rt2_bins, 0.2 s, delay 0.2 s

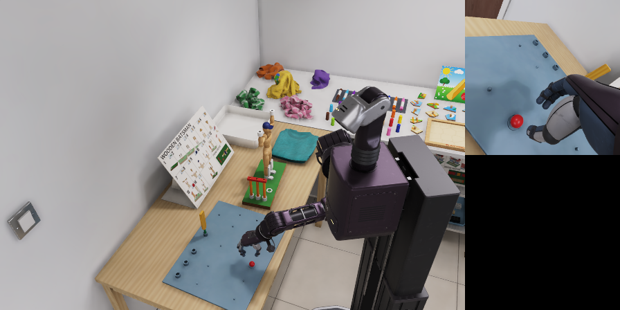R 346 -189 68, 0 0 -100, 96 -29 1, 35, tips 12 16 104, 20 63 105, 5 63 106, -8 34 55, -18 33 50. Base. Camera 392 758 1335, -1 -77 -63, -99 8 -8

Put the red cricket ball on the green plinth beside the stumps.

0 128 128 127 128 128 128 145 128 128 128 128 128 128 128 128 128 128 128 128 128 128 128 128 128 128
